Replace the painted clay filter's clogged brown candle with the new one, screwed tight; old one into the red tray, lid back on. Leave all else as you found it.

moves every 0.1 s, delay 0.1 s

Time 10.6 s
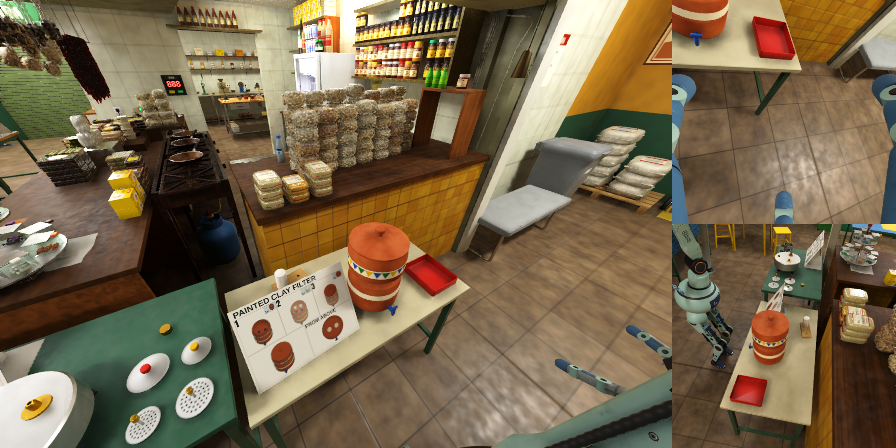C535 R628614293505557582600500493142t500418647i571541647m429541647e568515255

hold
B503498500
B511493500
B522487500
B533481500
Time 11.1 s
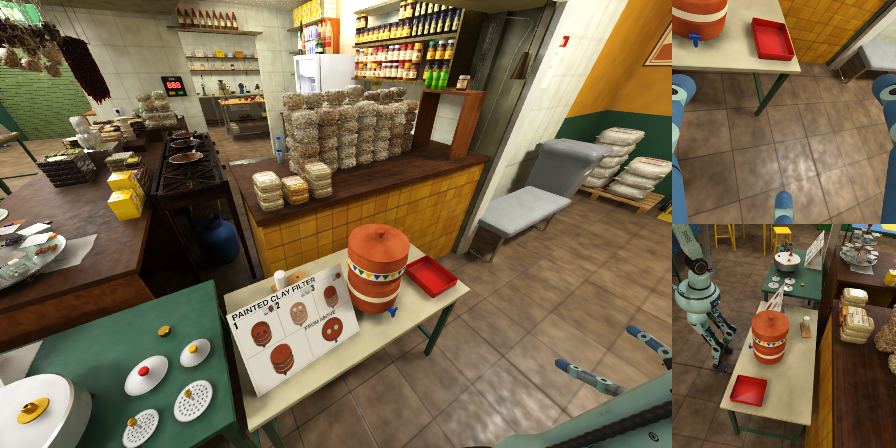C535 R628614293505556583600500493142t500418647i571541647m429541647e568515255

B542475500
B548471499
B552469499
B553468500
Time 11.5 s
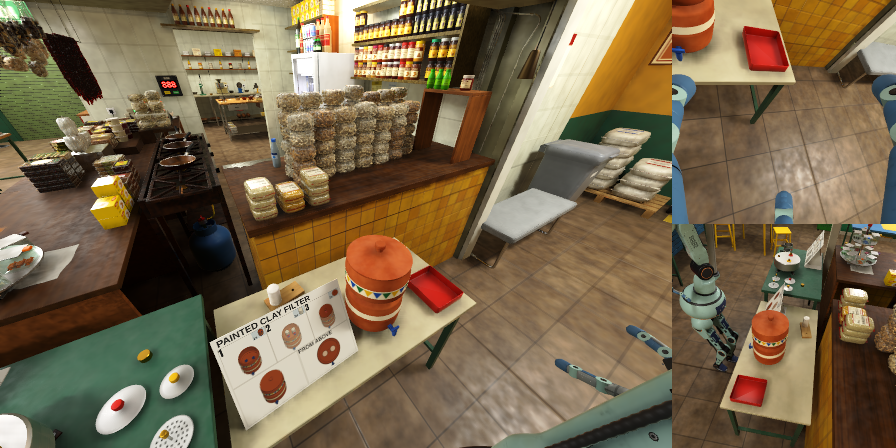C535 R628614293505556582600501493142t500418647i571541647m429541647e568515252

B552468500
B550470499
B545473499
B537478500
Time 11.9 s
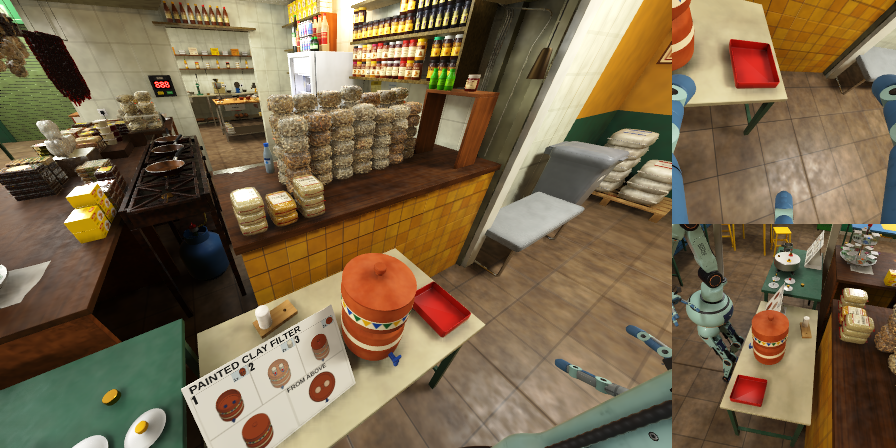C535 R628615293505557582600501493142t500418647i571541647m429541647e567515251

B527484500
B517490500
hold
hold
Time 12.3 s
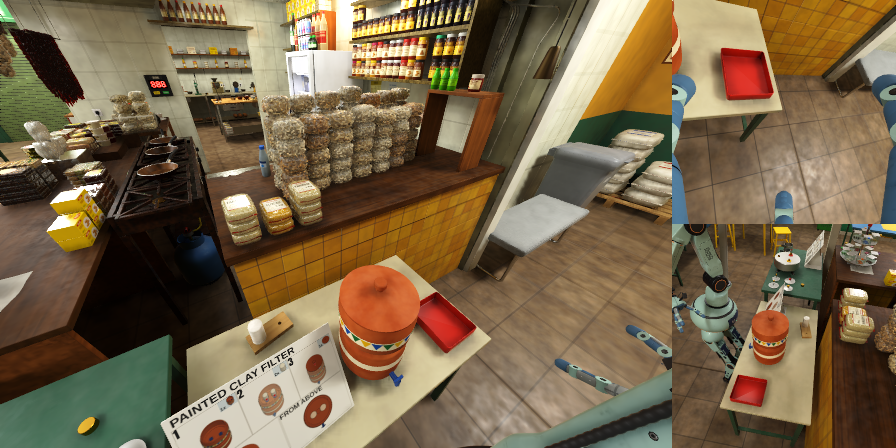C535 R628615293505557582600501493142t500418647i571541647m429541647e568515254

hold
hold
hold
hold
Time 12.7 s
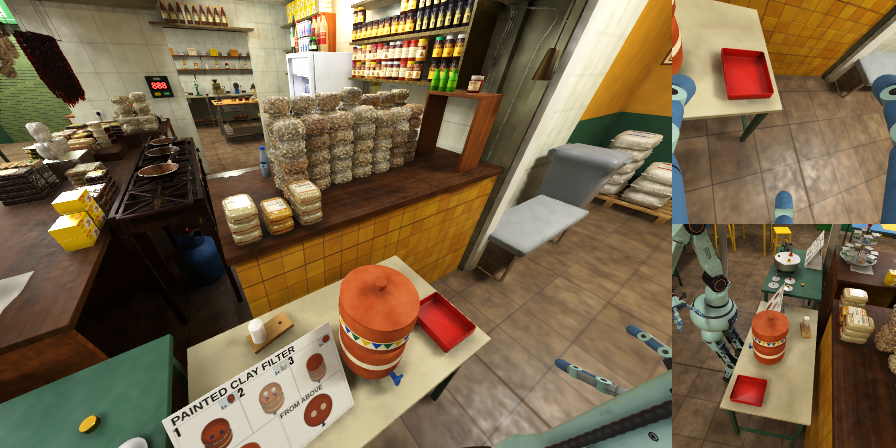C535 R628614293505557582600501493142t500418647i571541647m429541647e568515255

hold
hold
R497500504500499500500t500512500i490494500m510494500
R493500510499498499500
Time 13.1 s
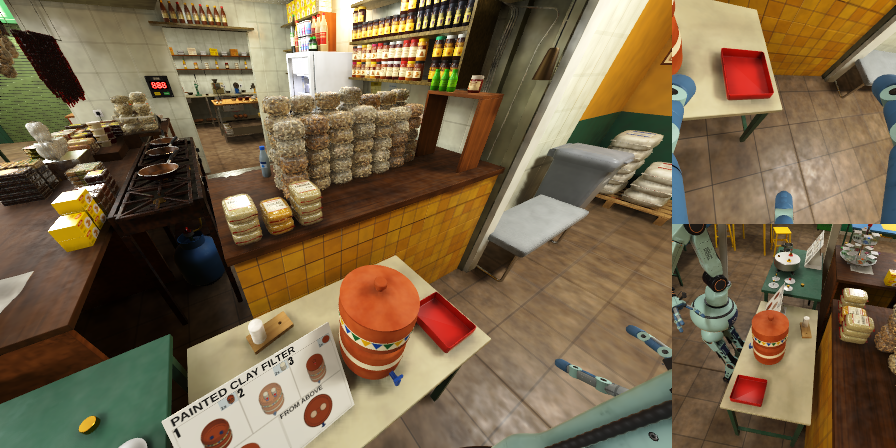C535 R628614293505557582600501493142t500419647i570541647m430541647e568515255

R487500517498497498500t500511499i491495499m509495499
R482500524497496497500t500507499i491495499m509495499
R479500530496494497500t500506500i490495500m510495500
R476501534496493497500t500505500i490494500m510494500
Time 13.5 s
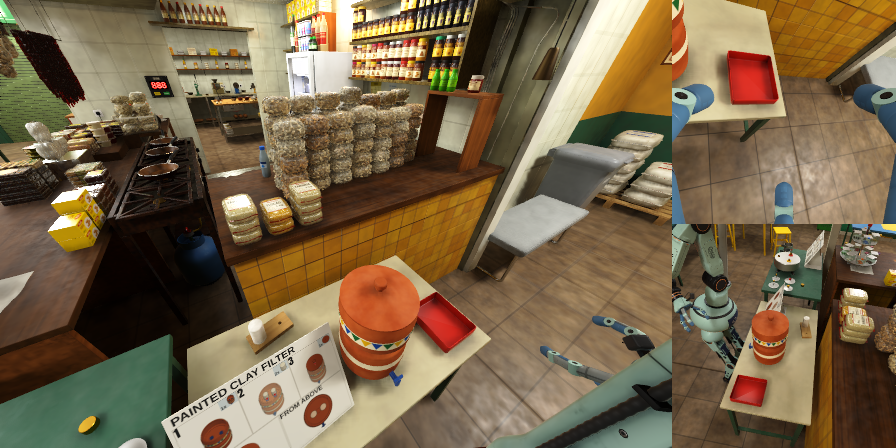C535 R621615302503560580600497499116t500433646i557533646m443533646e563514257

R475501536496493496500t500506500i489494500m511494500
R474501537496493496500t500507500i490494500m510494500
R475502536496494496500t500508500i490494500m510494500
R476503536496494496500t500508500i490494500m510494500
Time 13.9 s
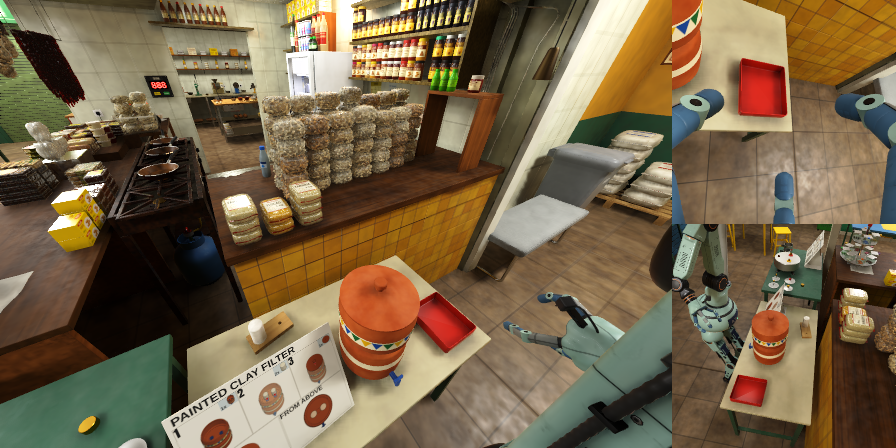C535 R610615318498565576599492510092t500441647i545526647m455526647e553514260

R474504536496494496500t500508500i490494500m510494500
R473506535496494496500t500509500i496497500m504497500
R472507533496494495500t500510500i496497500m504497500
R470508532496495495500t500512500
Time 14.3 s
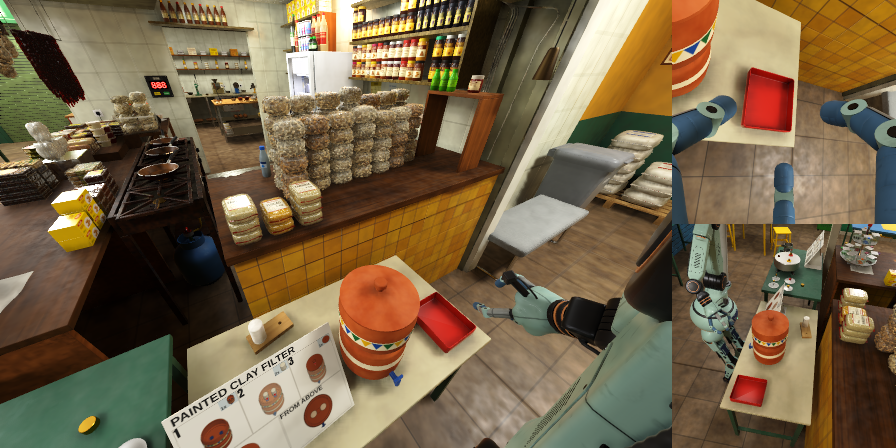C535 R599618334496570571597486519071t500451647i536520647m464520647e548513260

R469508529497495496500t500502500i494497499m506497499
R466508528496495496500t500510498i483491495m517491495
R464507526496495496500t500504499i496498499m504498499
R462506523496495496500t500512498i491495498m509495498
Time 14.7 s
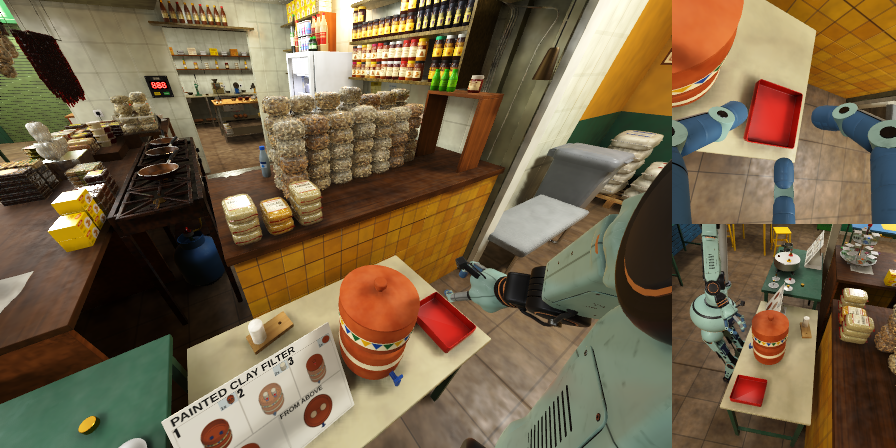C535 R584622347496575566594481527049t500462646i525515644m475515644e546513260

R461506517496494497500t500499501i509505502m491505502
R459506513496493497500
R458505509497493496500i508505502m492505502
R457504507497493497500
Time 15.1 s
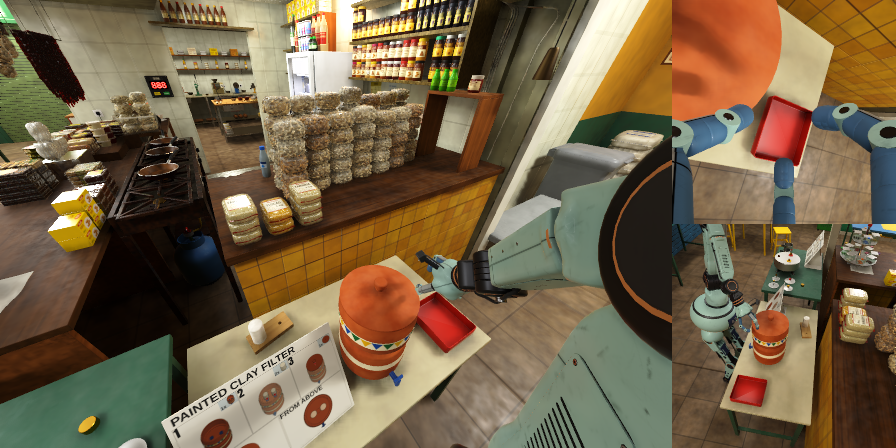C535 R567624354494579561590478537056t500463646i531518646m469518646e546514260

R456502506497493497500
R459500506497493497500
R464495504496494498500
R468491501496496498500
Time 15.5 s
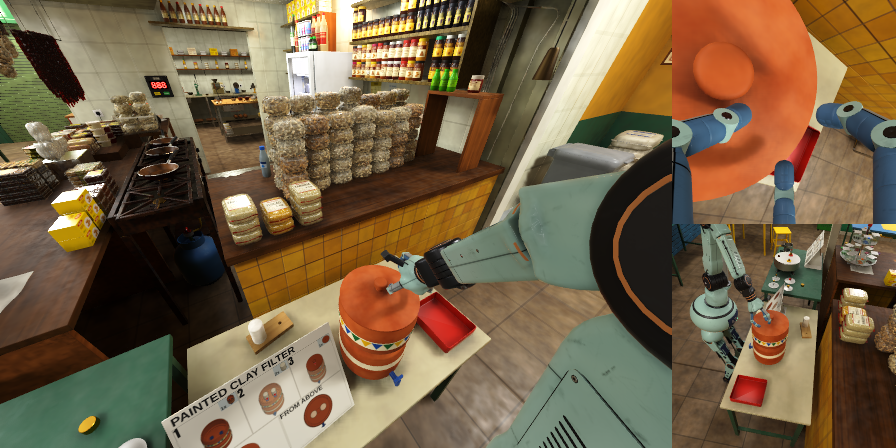C535 R548625356493582556585476547058t500464646i532519647m468519646e545513260

R472487497497498498500
R473485494497499498500t500487503
R478486492497500499500t500482504
R487489492498502499500t500480505
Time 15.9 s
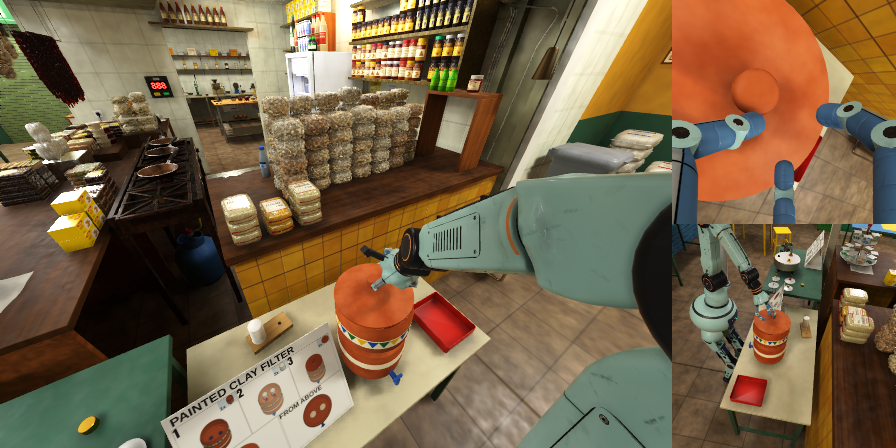C535 R537620354494585552582474551054t500469645i532519647m468519647e545513255

R496494494t500496501
R500497497499501500500t500503500
Rt500505499
hold
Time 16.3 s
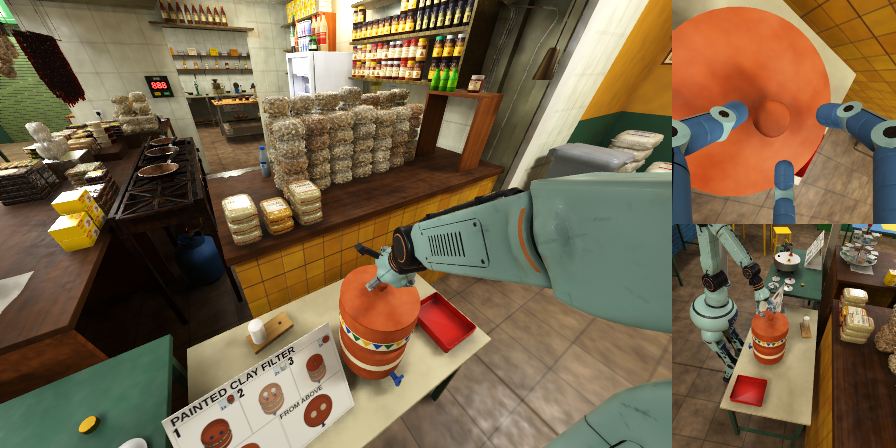C535 R535617352496587550583474550061t500460647i532519647m468519647e545513251

R500500500
R500504502498500500500
R499512505494500500500
R499517507493501500500
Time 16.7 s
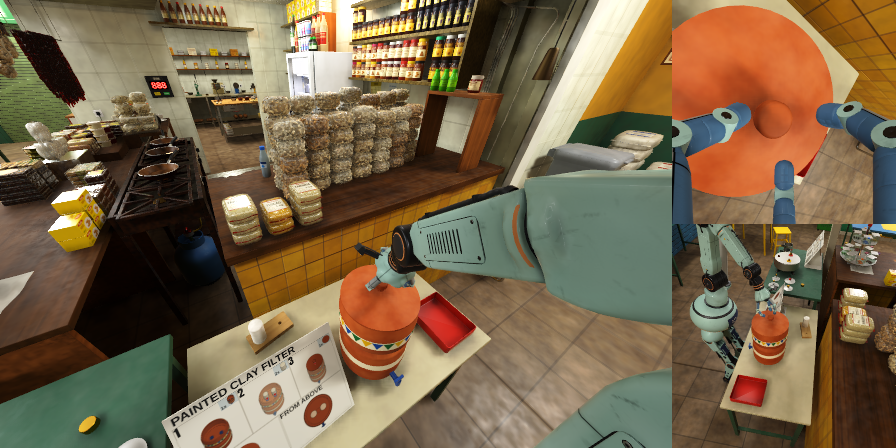C535 R535619353496588548583476551060t500462647i532519647m468519647e545513253

R499518506495501500500
R500516502t500505500i496497500m504497500
R500512500
R500508499t500505500i496497500m504497500
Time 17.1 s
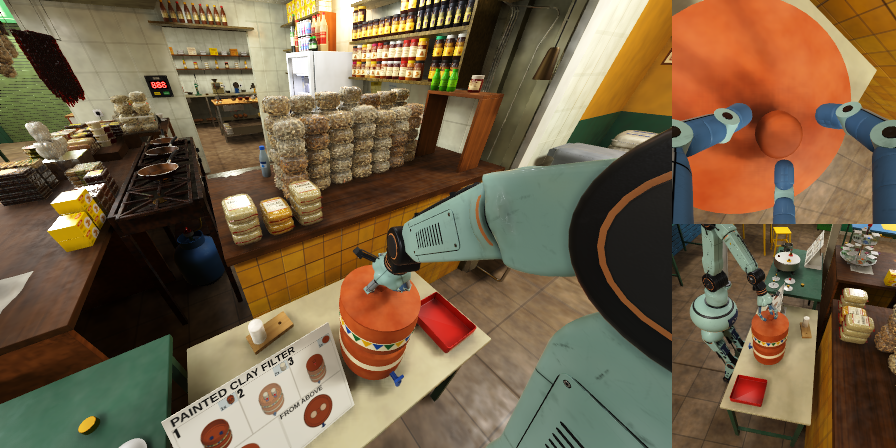C535 R535626354497591542583479551055t500464647i531518647m469518647e544514262

R500505500t500505500i496498500m504498500
R500503500t500505500i496498500m504498500
R500502500t500505500i496498500m504498500
R500501500t500505500i496498500m504498500
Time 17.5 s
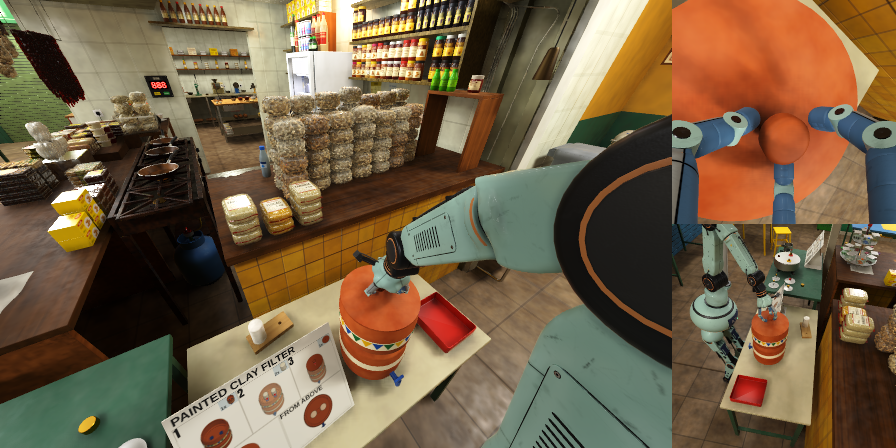C535 R535628354497591542583479551044t500470647i526515646m474515646e544514264

R500501500t500505500i496498500m504498500
R500501500t500505500i496498500m504498500
R500501500t500505500i496498500m504498500
Rt500499500i499499500m504498500
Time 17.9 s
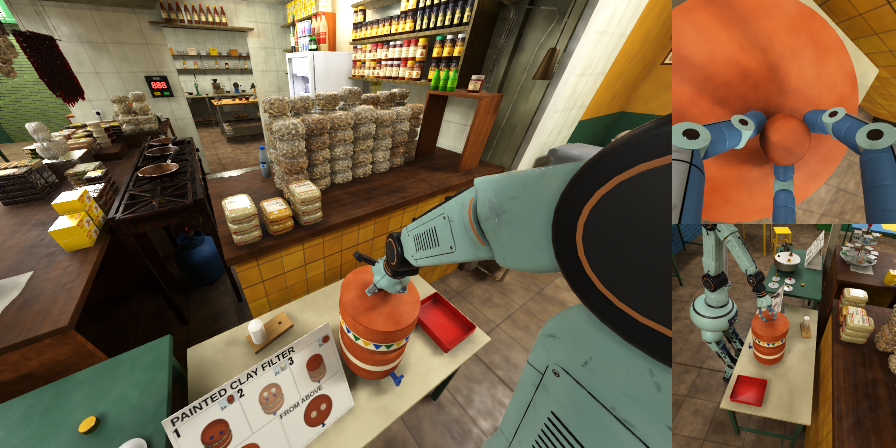C535 R535629354496590542583479551034t500476647i522513647m478513646e544514264

Rt500499500m504498500
Rm504497500
R500501500m504497500
Rm502499500
Rt500509496i487492494m512493494
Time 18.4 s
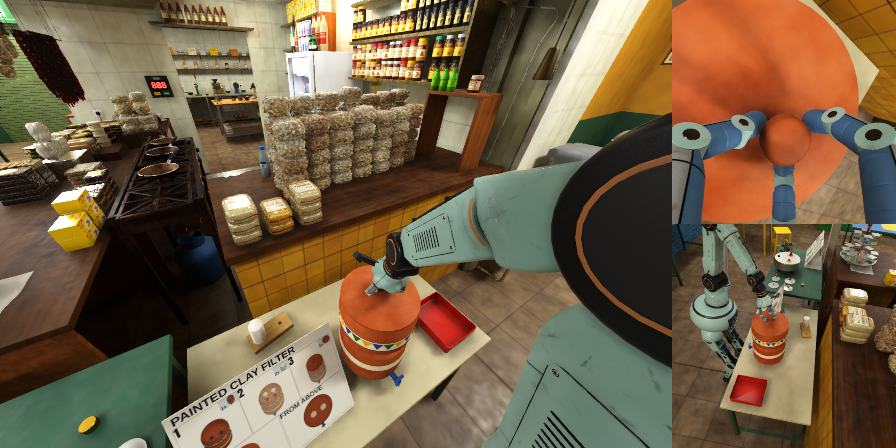C535 R535629354496590543583479551031t500476646i522513647m482510647e544514264

Rt500519491i475486486m523487485
R500499500t500526486i467481477m531482476
R500494500t500524488i468482479m529484478
R502486503t500523488i469482479
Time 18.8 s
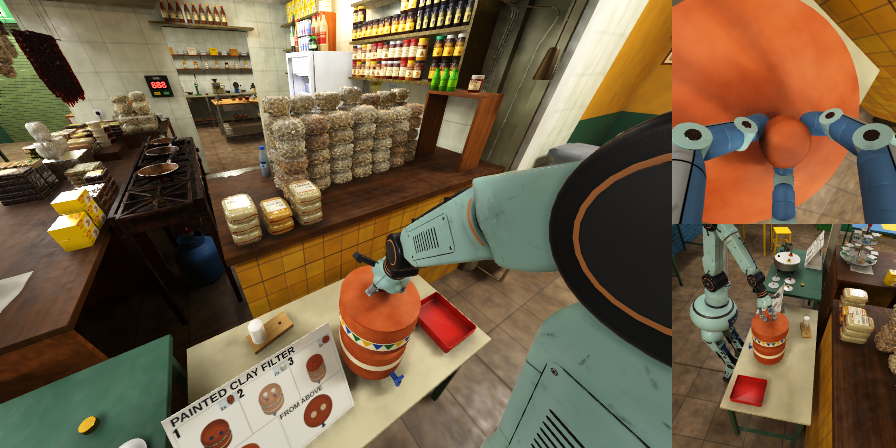C535 R535629354497591542583479552024t500479645i519511646m485508645e544514264

R504478508500502500500i470482480
R508474518500504500500i472481480m530486478
R513471528500505500500
R517474539500506500500
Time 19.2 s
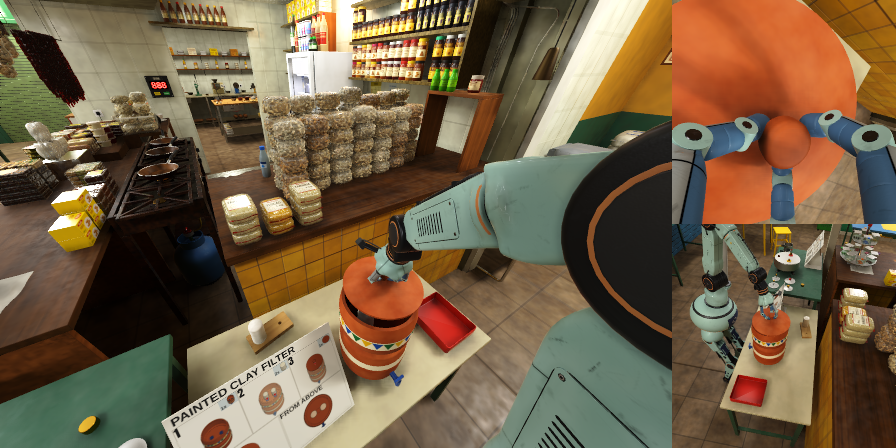C535 R538620360498591542585479548024t500479645i519512646m484507645e544514263

R521481548500507500500
R524488554500508499500
R525494555501507499500
R525500554501507500500
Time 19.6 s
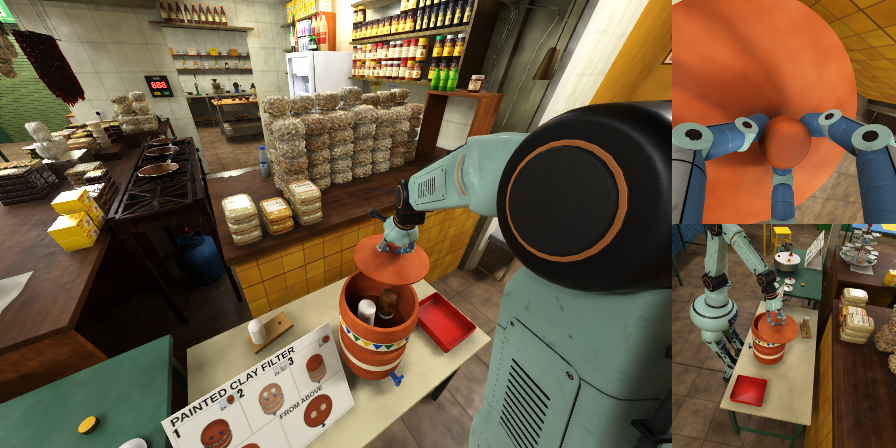C535 R547614382503591541590479539024t500479645i519512646m484508645e545517276

R525505555501506500500i471481479m531487478
R525512553501505500500
R523520550501505500500
R521528544502504500500
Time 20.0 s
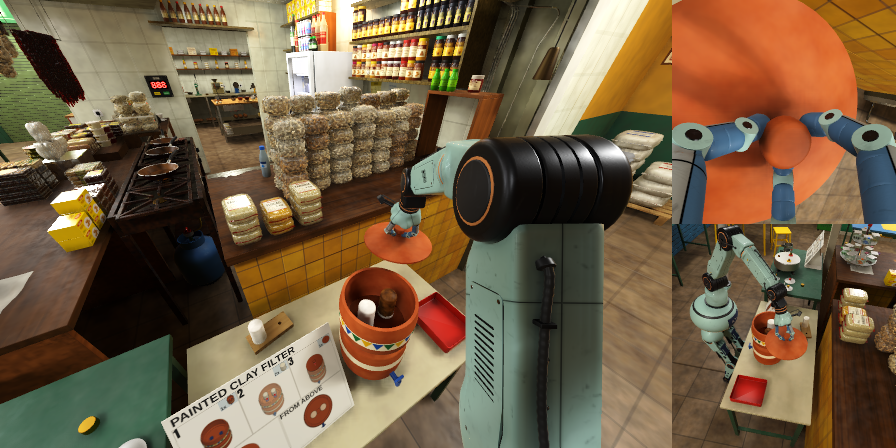C535 R559618405506591540593480531024t500480645i519512646m485508645e548527298

R519536538502503499500
R517543531501503499500
R514549526501502500500i472480479
R513553521501501500500
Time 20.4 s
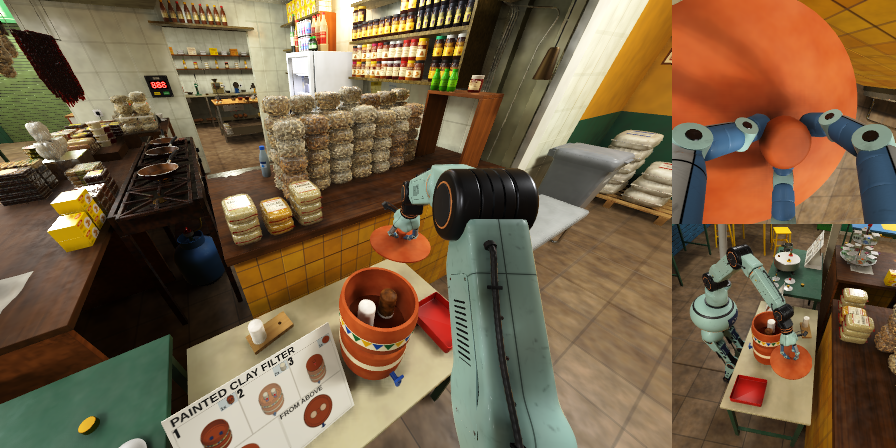C535 R567636422509591540594479527024t500480645i519512646m485508645e552542316

R512556517501501500500
R510556515501501500500
R508557513
R507558511
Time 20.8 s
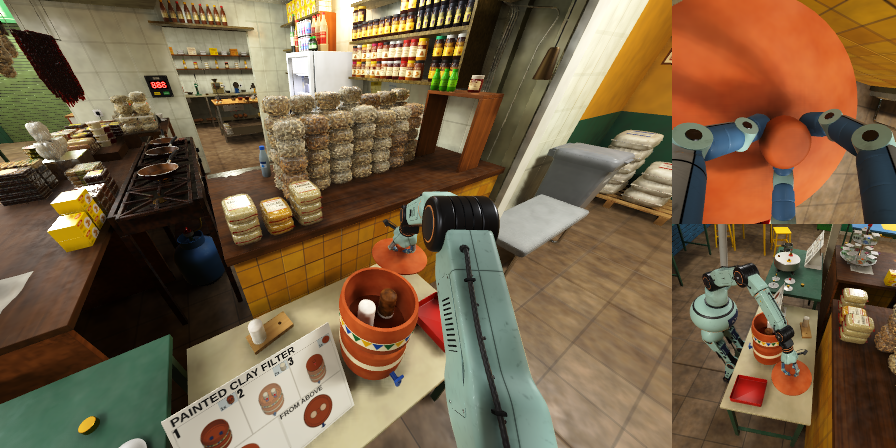C535 R573662430509591541595479525024t500480645i519511646m485508645e556559329

R507558509501501500500
R506556508
R505552506m531488478
R503546504
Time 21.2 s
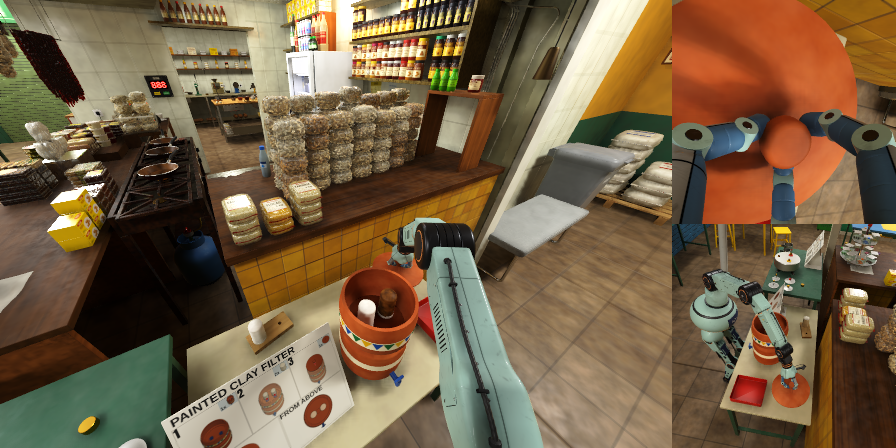C535 R576689435510591541595479524024t500480645i519511646m485508645e558580338

R501539503
R500531501
R499521500
R499513499
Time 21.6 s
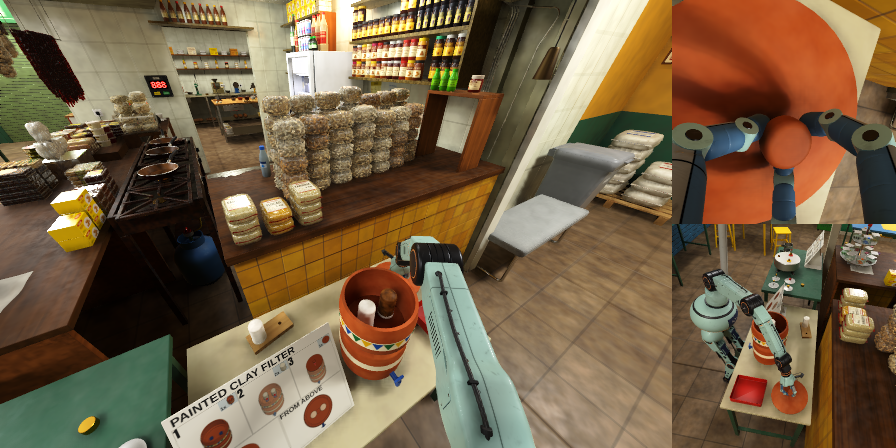C535 R577706436510591541595479524024t500480645i519511646m485508645e560597341

R499508499
R499503499
hold
R500500499
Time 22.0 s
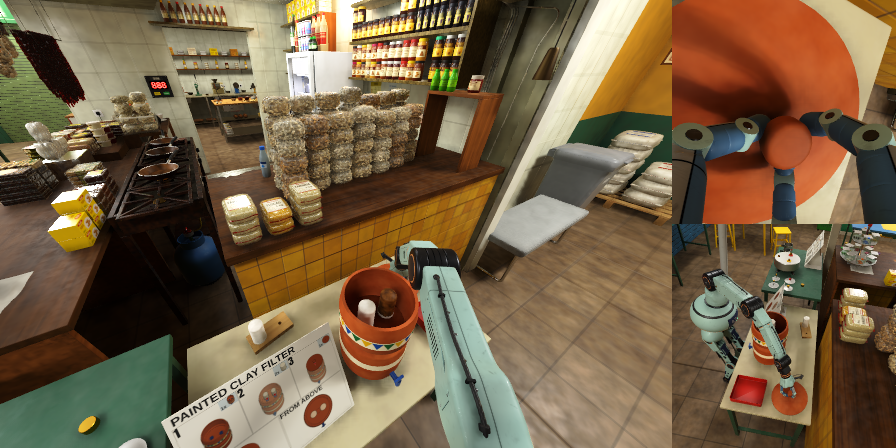C535 R577709436510590542595479524024t500480645i519511646m485509645e560601342

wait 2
R500501500t500511496i484488492m517493491
Rt500499500i499500500m500499500
R500500500t500498500i501501500m498501500
R500500500t500496500i503502500m497502500
R500499500t500489501i508505500m488507500
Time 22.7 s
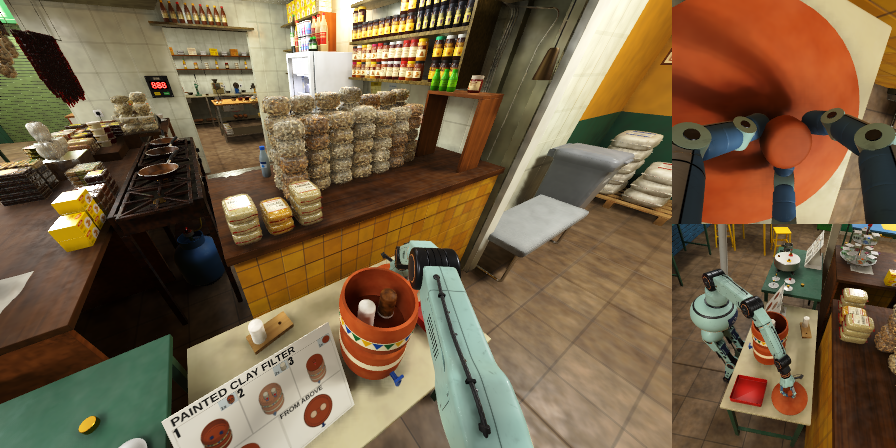C535 R577709436510590541595479524028t500478645i522513646m483510646e560601342

R500498500t500481501i514508500m481511500
R500497500t500479501i510505500
R500497500t500484501i504502500m493504500
R500495500t500493501i503501500m496502501
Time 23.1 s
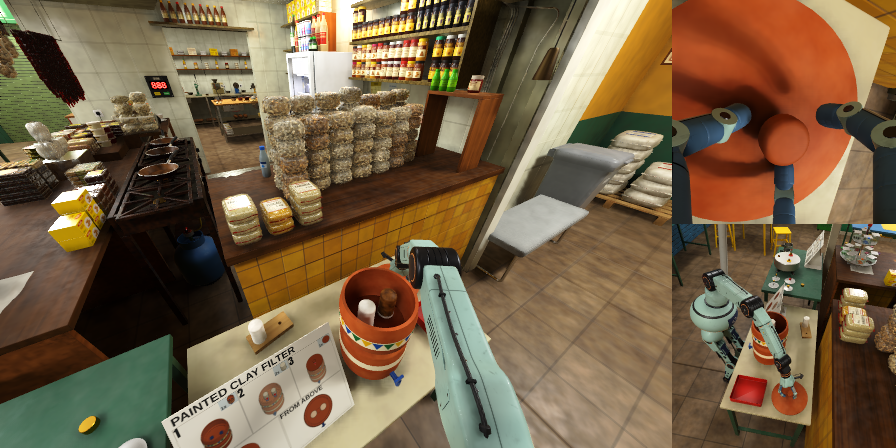C535 R577708436510591541595479524062t500459646i533519646m467519646e560600342

R500491500t500502501
R499484500
R499476499501502501500t500504500
R498466496503506502500
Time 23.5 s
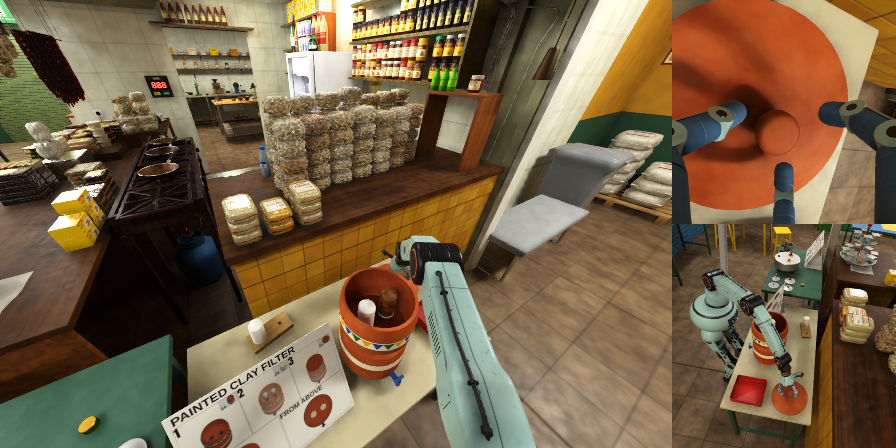C535 R577703436510590542595479523065t500458647i535520646m465520647e560596341

R498458492504509504500
R496451487506513507500
R494447482508518509500
R493447478508519510500
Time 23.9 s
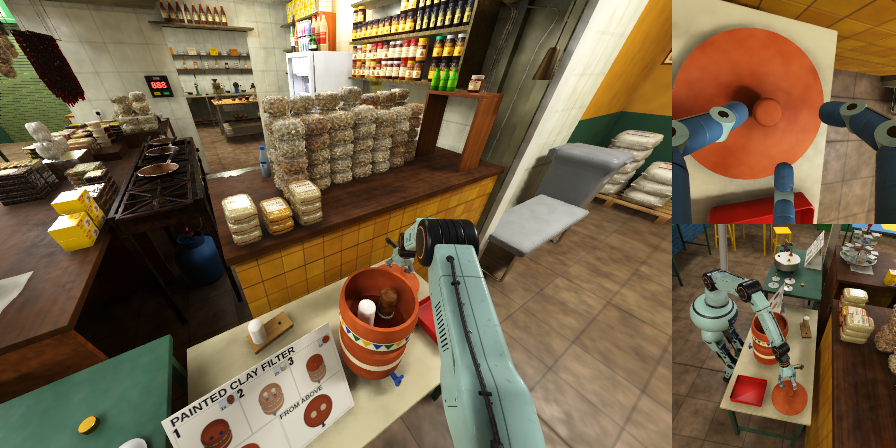C535 R575683432510587548599486505065t500459646i535520646m465520647e558577337

R492446475508520511500
R491446473508520512500
R490448472506520513500
R490449471504520514500
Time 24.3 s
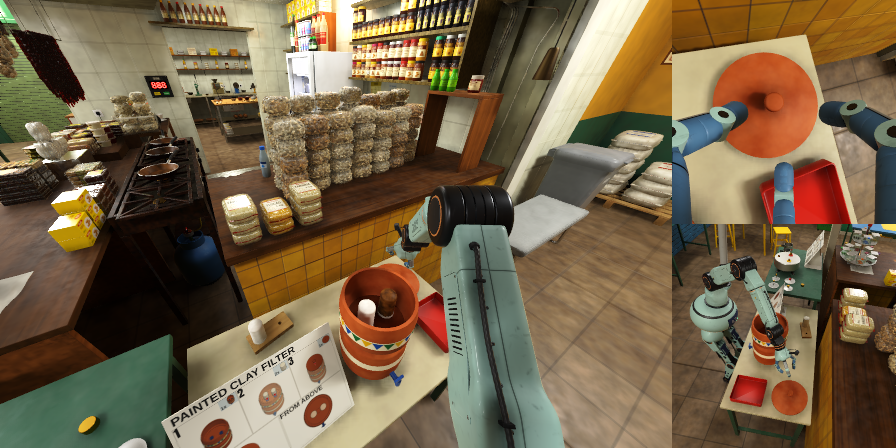C535 R572659420511582556597504475065t500459646i535520646m465520647e555552325

R489449470502521515500
R488451467500521515500
R487456466497521515500
R485462463493522515500
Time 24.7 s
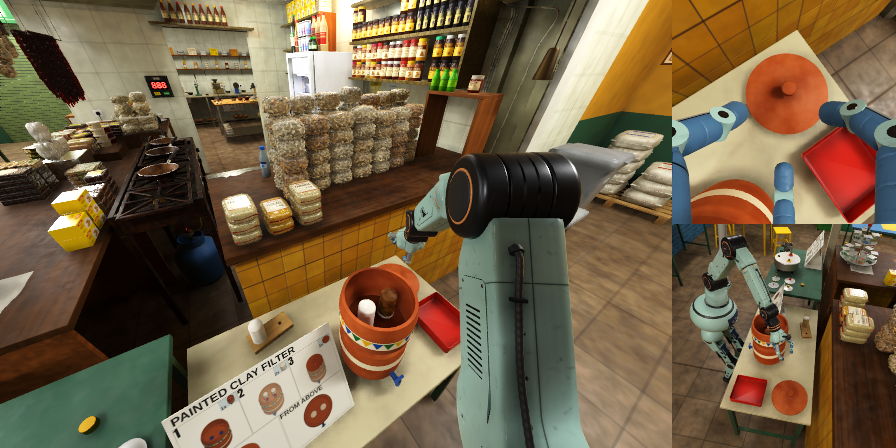C535 R566638406510583555580526447065t500459646i535520646m465520647e551533308

R483470462489522514500
R480478459485522514500
R478486457483521513500
R477494454481520511500
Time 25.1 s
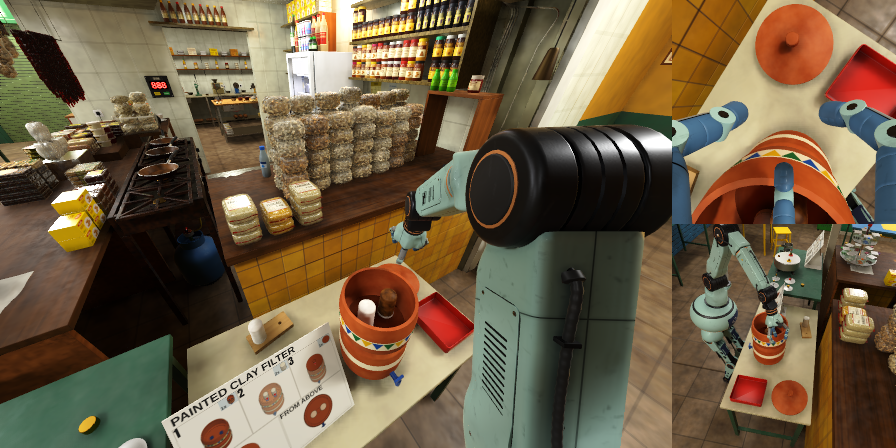C535 R558626388506592538551529419065t500459646i535520646m465520647e548523292

R475500452479518509500
R477504456480514506500
R480506464483509503500
R486506474488504502500
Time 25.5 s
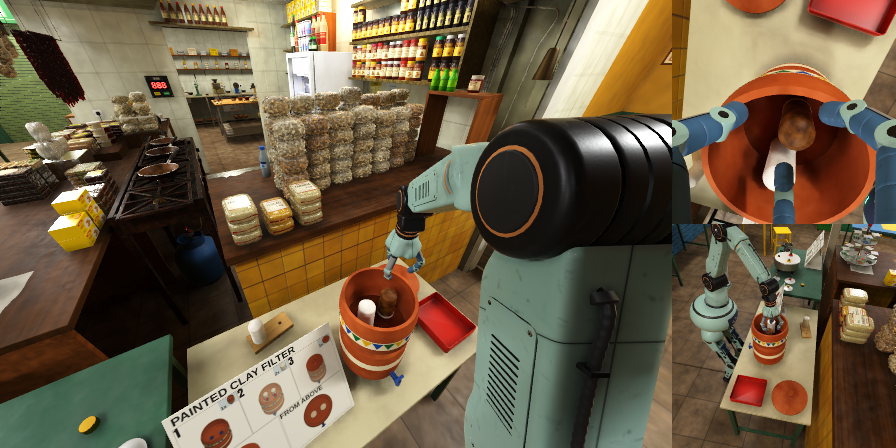C535 R548626367501599511527510404065t500459646i535520646m465520647e545521286

R490505483492500501500
R495502491495499500500
hold
hold
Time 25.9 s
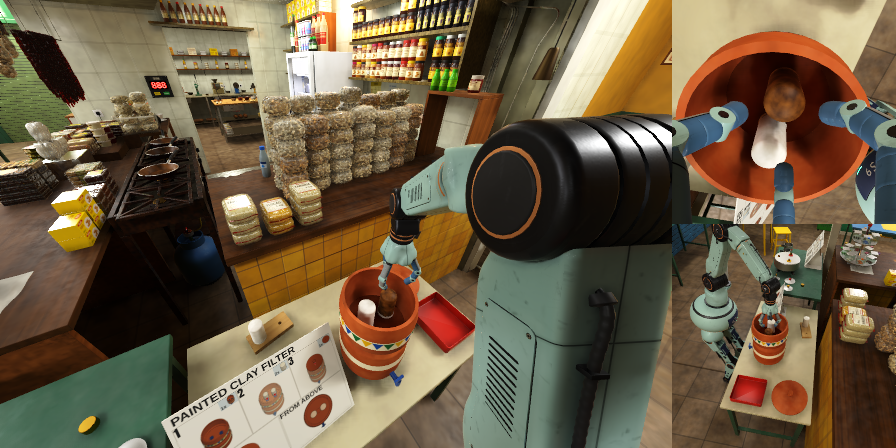C535 R544628360500600500526500403065t500459646i535520646m465520647e544521286

hold
R500511499t500502500i497499500m503498499
R500522497t500508498i490495498m510494497
R499529497t500503500i496498500m505497499
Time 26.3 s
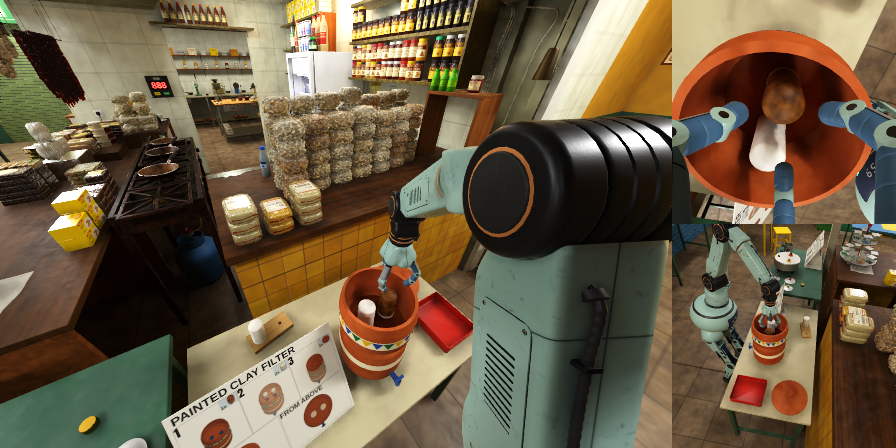C535 R544631360500600500526500403062t500460646i534519646m466519646e544521287

R499531497t500509498i490494497m511494497
R499526498t500498501i504502501m496502501
R500519499t500503501i498499501m502499502
R500512500t500502501i499499502m501500502
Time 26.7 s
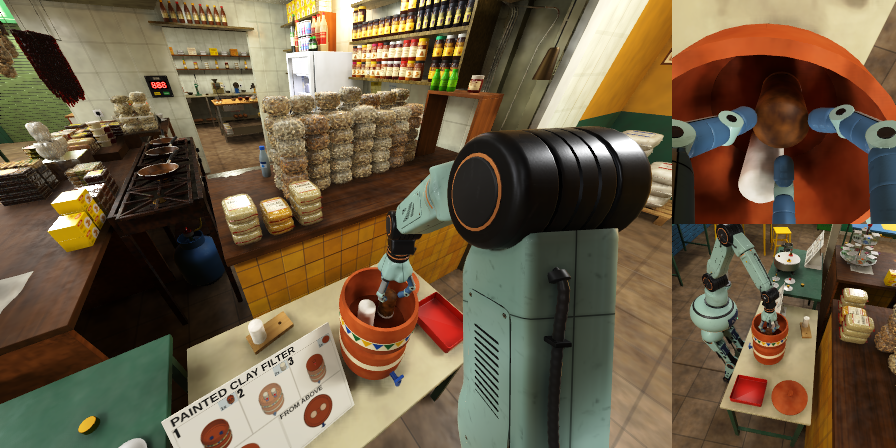C535 R544643359500600500526500403049t500466646i528516645m473516645e544524293

R500508500i497498501m503499501
R500505499t500499500i496498500m504498500
R500504499t500506499i494496498m507496498
Rt500517494i481489491m519488491
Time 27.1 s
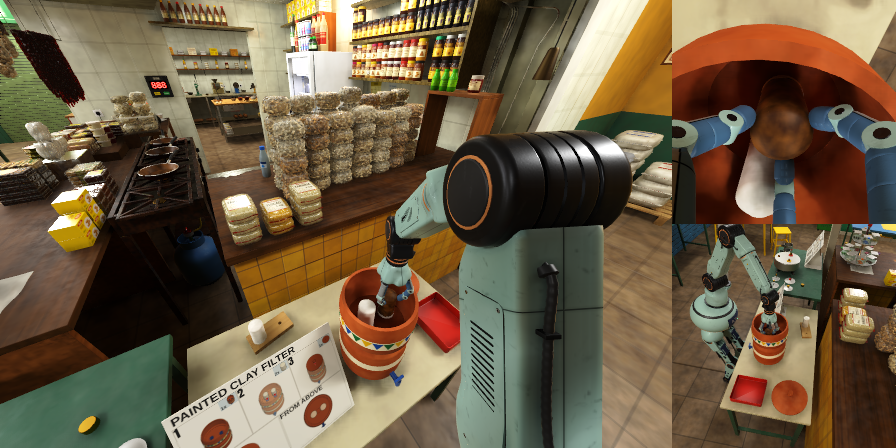C535 R543646359500600500526500403048t500466647i527515647m474516647e544525295

Rt500527489i471483483m529482483
Rt500528488i468482481m531481481
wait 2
R501501500500488500500i469482482
R501500500500473500500
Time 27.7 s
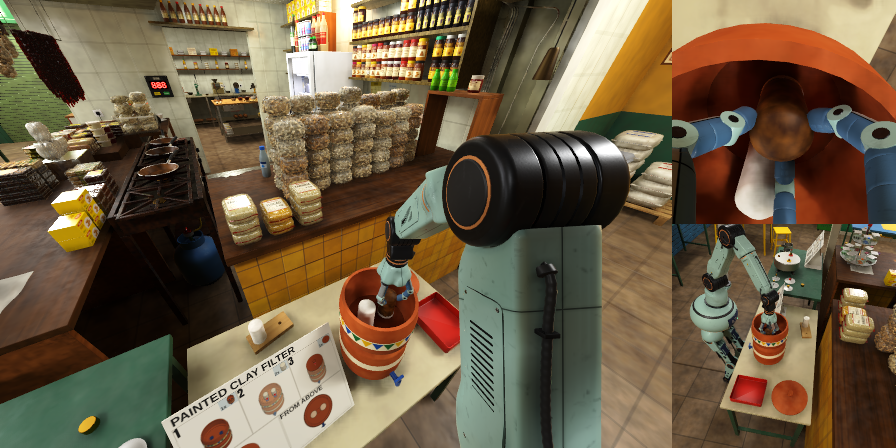C535 R543647359500600500526500403044t500468646i525514646m476515646e544525295

R500500500499460500500
R500500500499451500500i474479483m533484481
R500500500500446501500
R500500500500445501500
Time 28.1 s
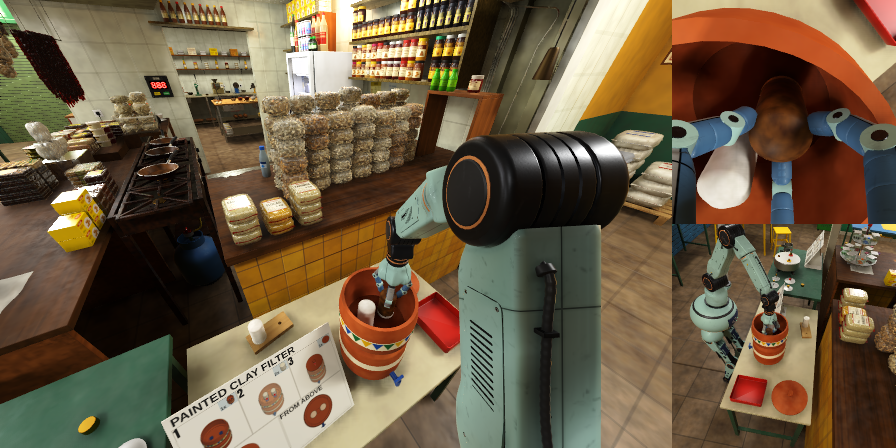C535 R544647359500600500573500432044t500468646i523515646m474513646e544525296

R500500501500446500500
R500500501500446500500
R500500501500445500500
R500500500500447500500
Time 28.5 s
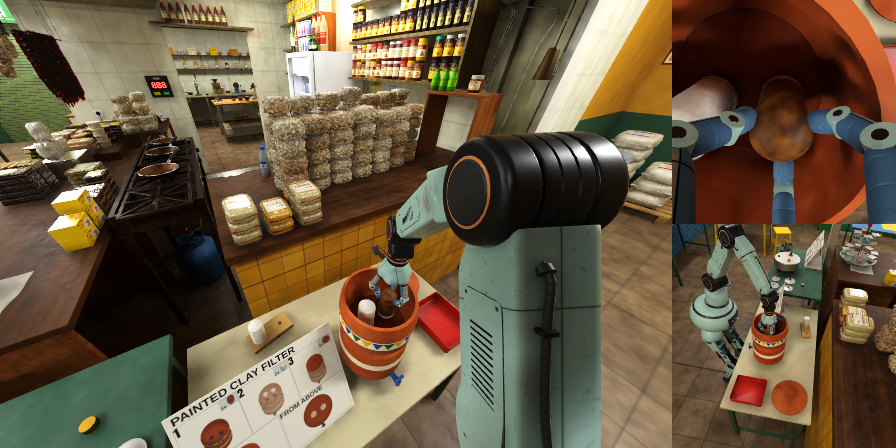C535 R544646360500600500600500509044t500468646i524515646m475514646e544526296

R499500500500447500500
R499501500500445500500
R500500500500445500500
R500500500499446500500
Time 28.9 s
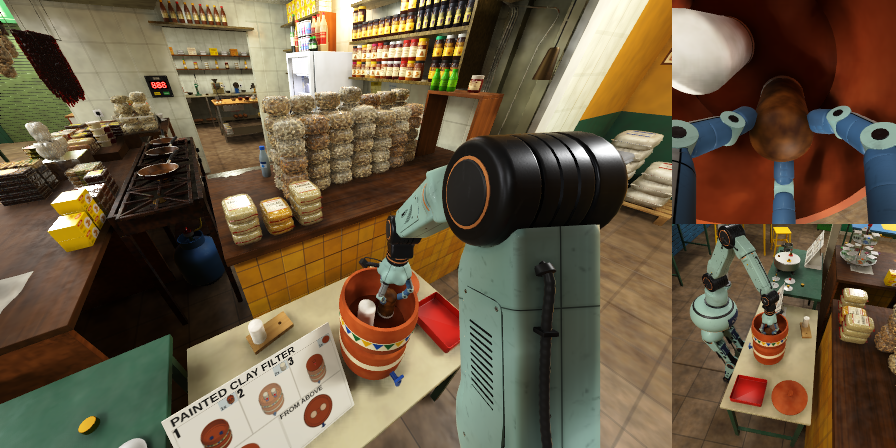C535 R544646360500600501561500579044t500468646i524515646m475514646e544526296

R499500500499446500500
R499500500500446500500i472479482m531482482
R500500500500447500500
R499500500500446500500
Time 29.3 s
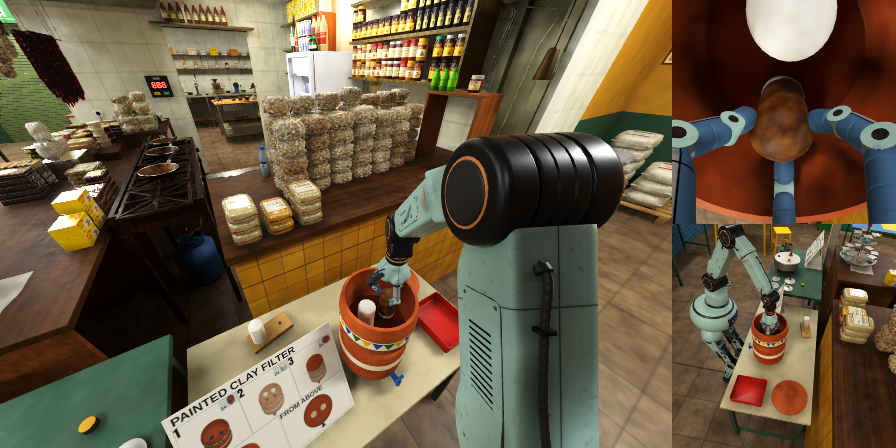C535 R543646360500600500484500599044t500468646i524515646m475514646e544526296

R499500500500446500500
R500500499500446500500
R500500499500446500500
R500500499500447500500
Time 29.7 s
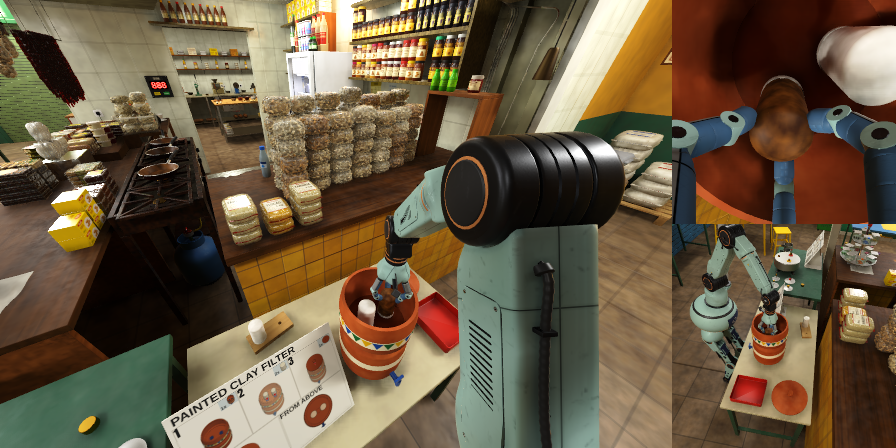C535 R543646360500600500416500555044t500468646i525514646m475514646e544526296

R500500499500446500500
R500500499500445500500
R501500499499446500500m530481482
R501501500499446500500
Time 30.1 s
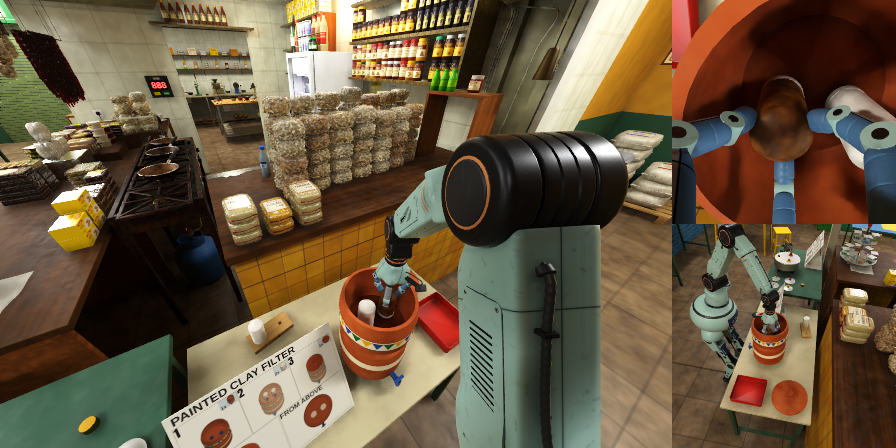C535 R543646359500600500403500476044t500468646i525514646m475514646e544525296

R501500500500447500500
R501500500500448501500
R501500500500455501500
R500500500500468500500t500521492i478484488m523485488
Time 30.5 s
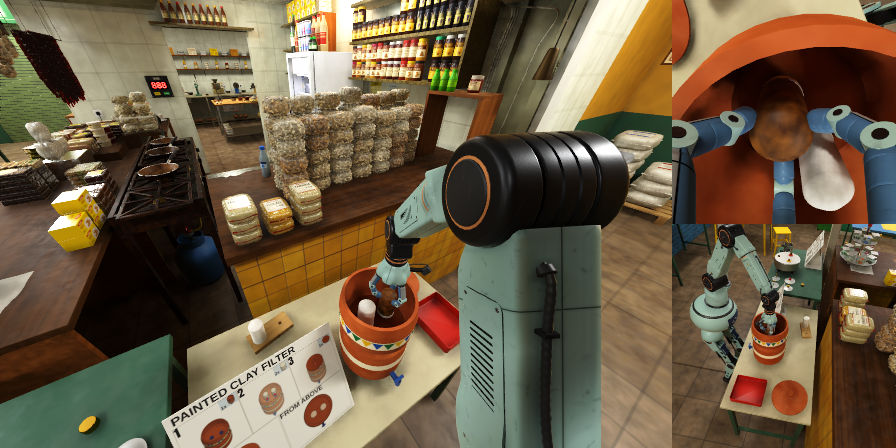C535 R543646359500600500451500413044t500468646i525514646m475514646e544525296

R500501500500482500500t500507498i492494497m509495497
Rt500499500i501500500m499500500
Rt500497500i502501500m497501500
Rt500497500i502501500m498501500
